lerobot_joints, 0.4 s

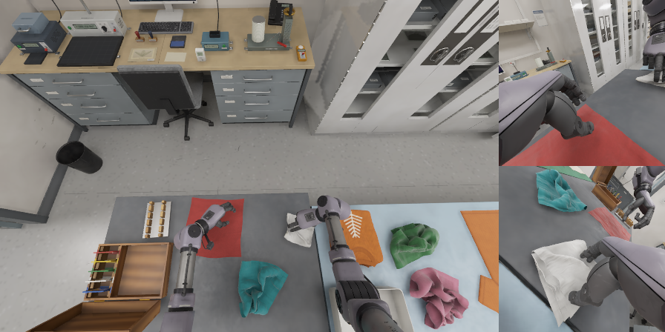R joints 4 10 68 45 -85 -112, 331 -258 822, 0 -1 -100, -20 98 -1, 76, tips 14 12 124, 26 103 125, 5 104 125, -11 41 66, -27 38 60. L joints -13 -4 92 53 -48 -51, 374 82 890, 8 -47 -88, -86 42 -30, 43, tips 15 -18 124, 23 -76 125, 5 -76 125, -11 -40 66, -27 -37 59. Torso joints 687. Base. Camera 220 -2 1777, 41 -1 -91, -3 -100 0
{"right_j1.pos": 4.1, "right_j2.pos": 9.6, "right_j3.pos": 68.3, "right_j4.pos": 45.0, "right_j5.pos": -84.7, "right_j6.pos": -112.3, "right_grip.pos": 79, "right_thumb_x.pos": 14.0, "right_thumb_y.pos": 12.1, "right_thumb_z.pos": 124.4, "right_index_x.pos": 25.7, "right_index_y.pos": 102.9, "right_index_z.pos": 125.3, "right_middle_x.pos": 5.0, "right_middle_y.pos": 103.7, "right_middle_z.pos": 125.1, "right_ring_x.pos": -11.4, "right_ring_y.pos": 40.5, "right_ring_z.pos": 65.7, "right_little_x.pos": -27.1, "right_little_y.pos": 37.7, "right_little_z.pos": 59.5, "left_j1.pos": -13.3, "left_j2.pos": -4.4, "left_j3.pos": 91.7, "left_j4.pos": 53.5, "left_j5.pos": -47.7, "left_j6.pos": -50.8, "left_grip.pos": 45, "left_thumb_x.pos": 14.7, "left_thumb_y.pos": -18.1, "left_thumb_z.pos": 124.3, "left_index_x.pos": 23.1, "left_index_y.pos": -76.2, "left_index_z.pos": 124.9, "left_middle_x.pos": 5.0, "left_middle_y.pos": -76.1, "left_middle_z.pos": 125.2, "left_ring_x.pos": -11.3, "left_ring_y.pos": -39.9, "left_ring_z.pos": 65.6, "left_little_x.pos": -27.0, "left_little_y.pos": -37.3, "left_little_z.pos": 59.1, "t1.pos": 686.7, "forward.pos": 0.0, "left.pos": 0.0, "turn_left.pos": 0.0}

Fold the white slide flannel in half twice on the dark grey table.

{"right_j1.pos": 4.8, "right_j2.pos": 9.5, "right_j3.pos": 66.4, "right_j4.pos": 44.9, "right_j5.pos": -83.8, "right_j6.pos": -113.2, "right_grip.pos": 79, "right_thumb_x.pos": 14.1, "right_thumb_y.pos": 12.6, "right_thumb_z.pos": 124.6, "right_index_x.pos": 25.3, "right_index_y.pos": 103.0, "right_index_z.pos": 125.4, "right_middle_x.pos": 5.0, "right_middle_y.pos": 104.0, "right_middle_z.pos": 125.8, "right_ring_x.pos": -11.4, "right_ring_y.pos": 40.6, "right_ring_z.pos": 65.0, "right_little_x.pos": -27.1, "right_little_y.pos": 37.4, "right_little_z.pos": 59.5, "left_j1.pos": -13.3, "left_j2.pos": -4.3, "left_j3.pos": 91.7, "left_j4.pos": 53.5, "left_j5.pos": -47.7, "left_j6.pos": -50.8, "left_grip.pos": 45, "left_thumb_x.pos": 14.8, "left_thumb_y.pos": -18.2, "left_thumb_z.pos": 124.3, "left_index_x.pos": 23.6, "left_index_y.pos": -76.2, "left_index_z.pos": 124.9, "left_middle_x.pos": 5.0, "left_middle_y.pos": -76.1, "left_middle_z.pos": 125.1, "left_ring_x.pos": -11.6, "left_ring_y.pos": -39.5, "left_ring_z.pos": 65.2, "left_little_x.pos": -27.3, "left_little_y.pos": -37.3, "left_little_z.pos": 59.2, "t1.pos": 686.7, "forward.pos": 0.0, "left.pos": -0.1, "turn_left.pos": 0.0}
